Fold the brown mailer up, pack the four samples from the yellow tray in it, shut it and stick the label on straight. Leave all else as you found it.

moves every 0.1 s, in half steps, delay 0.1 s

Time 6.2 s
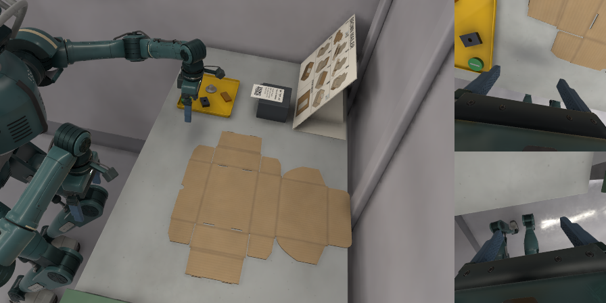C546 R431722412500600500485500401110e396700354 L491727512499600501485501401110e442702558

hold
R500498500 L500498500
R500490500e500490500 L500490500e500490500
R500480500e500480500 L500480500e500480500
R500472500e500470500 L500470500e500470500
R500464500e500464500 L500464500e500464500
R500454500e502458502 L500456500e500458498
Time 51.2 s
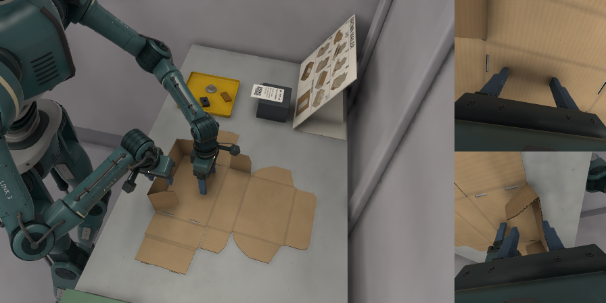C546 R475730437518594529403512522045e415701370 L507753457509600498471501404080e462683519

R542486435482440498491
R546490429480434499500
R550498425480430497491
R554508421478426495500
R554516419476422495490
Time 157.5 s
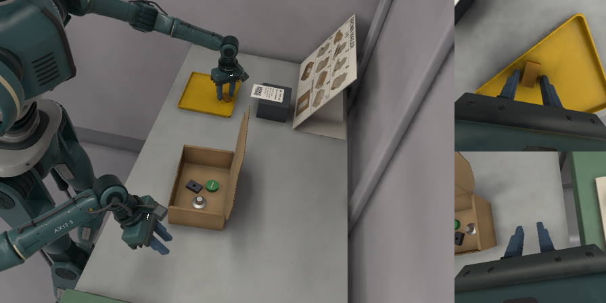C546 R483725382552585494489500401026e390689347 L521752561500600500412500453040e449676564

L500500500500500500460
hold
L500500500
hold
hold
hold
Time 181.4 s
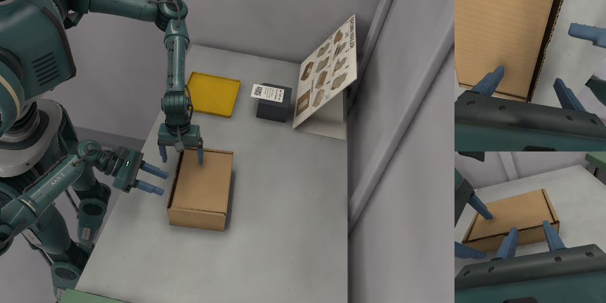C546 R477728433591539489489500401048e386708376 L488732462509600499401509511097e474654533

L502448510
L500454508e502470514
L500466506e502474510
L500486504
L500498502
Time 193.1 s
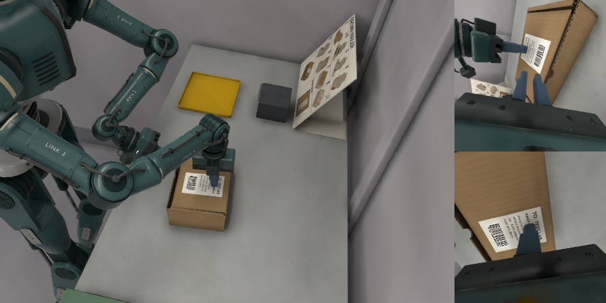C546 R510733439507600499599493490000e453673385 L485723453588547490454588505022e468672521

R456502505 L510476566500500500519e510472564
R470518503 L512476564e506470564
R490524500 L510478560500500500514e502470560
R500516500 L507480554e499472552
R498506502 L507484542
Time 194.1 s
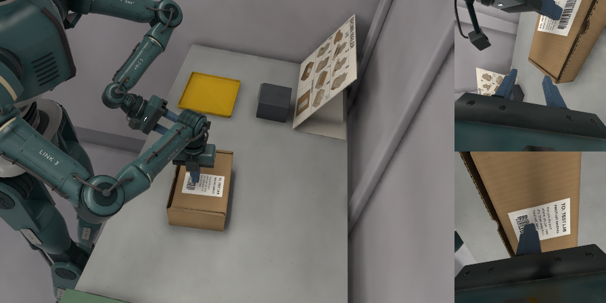C546 R495733440507600499599493489000e449677378 L488715473588547490454588505050e469663541

R492526502
R500518502
hold
hold
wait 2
R500482502
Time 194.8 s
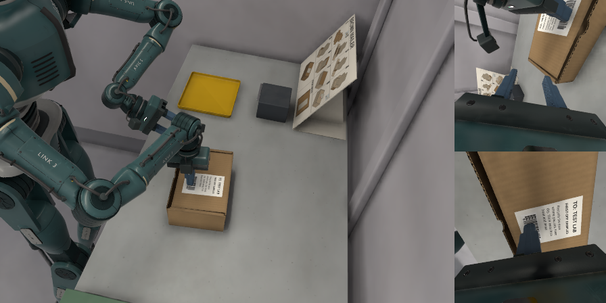C546 R494735440507600499599493489000e448678379 L488715473588547490454588505050e469663541

R500454500502500500514
R500430492500500500511
R496422482500500500524
R489426462
R482436440500500500528
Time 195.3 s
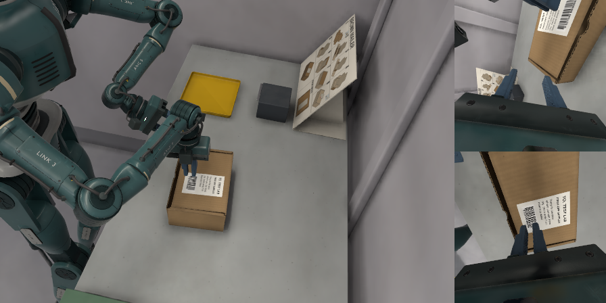C546 R493720438507600499599493489017e449672373 L488715473588547490454588505050e469663541

R482450428
R482460428500500500520
R482466436
R485472450
R491484470e489482476
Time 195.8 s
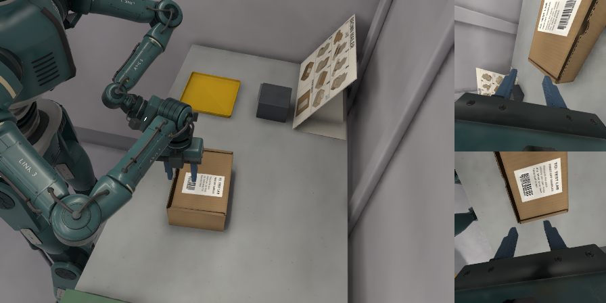C546 R488708420508600500599492489050e442667358 L488715473588547490454588505050e469663541

R498496490
hold
hold
R510510516500500500493
R521520533500500500485
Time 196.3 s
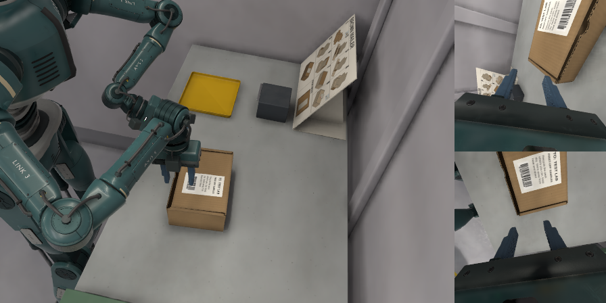C546 R488707418507600500599493489050e442666358 L488715473588547490454588505050e469663541

R527526545
R531528551500500500489
R533532553
R535534557500500500488
R533540557
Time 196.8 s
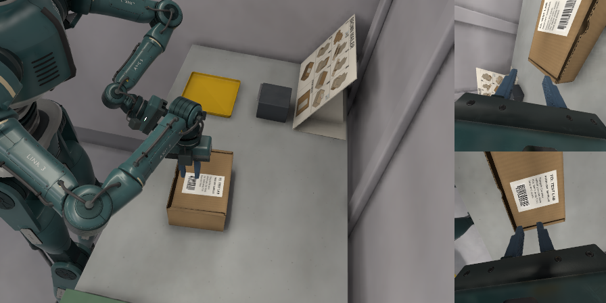C546 R496714431507600499599493489021e450670372 L488715473588547490454588505050e469663541

R531542553500500500491
R525548545
R519550538500500498494
R515548530
R511544524
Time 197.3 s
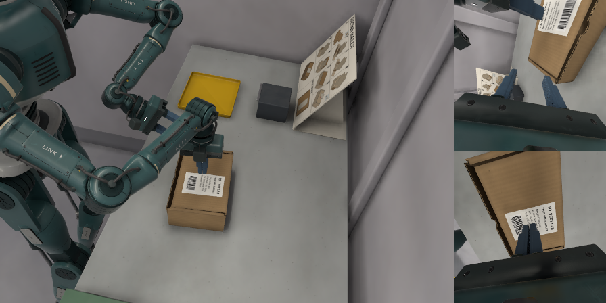C546 R503727443507600499599493489000e453674385 L488715473588547490453588505050e469663541

R506534512
R500526504
R500520500
R500516500
R500510500
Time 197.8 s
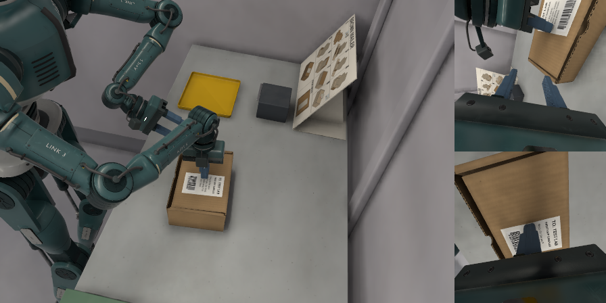C546 R504735446507600499599493489000e453676388 L488715473588547490454588505050e469663541

R500508500
hold
hold
R500480500
R500450498500500500514
R496424486500500500511
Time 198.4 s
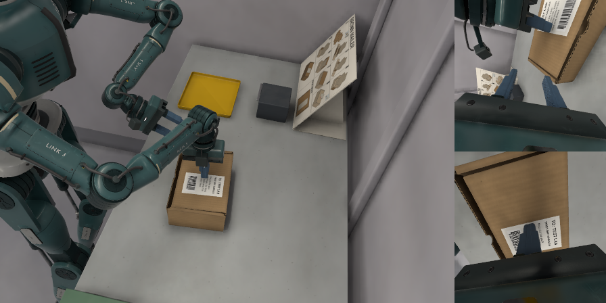C546 R504730446507600499599493489000e454674387 L488716473588547490453588505050e469663541

R485420472500500500526
R475430449
R466444431500500502525
R462454423e472478421 L500500500
R462460423500500500517
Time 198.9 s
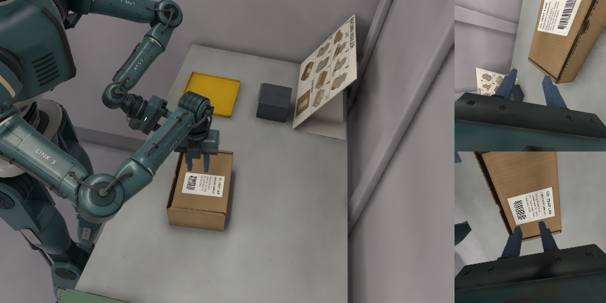C546 R497712431507600499599493489040e450669371 L488715473588547490454588505050e469663541

R466466431
R473472445
R485484470
R496494490
R500500498
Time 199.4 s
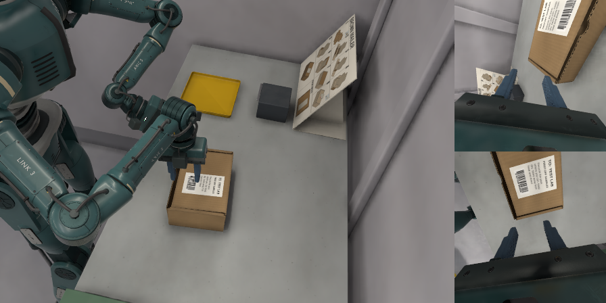C546 R491706420507600499599493489050e444666360 L488715473588547490454588505050e469663541

hold
hold
hold
hold
hold
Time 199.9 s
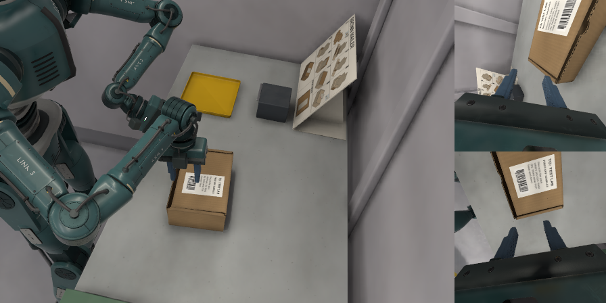C546 R491706419507600499599493489050e444666360 L488715473588547490453588505050e469663541

hold
hold
hold
hold
hold
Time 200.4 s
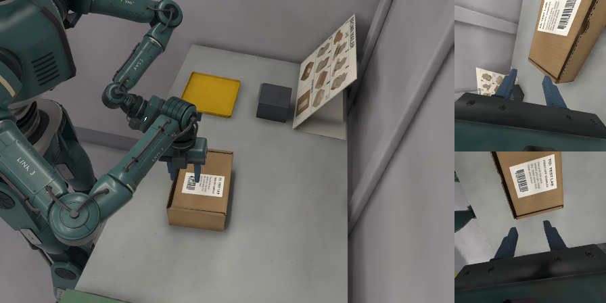C546 R491706419507600499599493489050e444666360 L488715473588547490454588505050e469663541

done
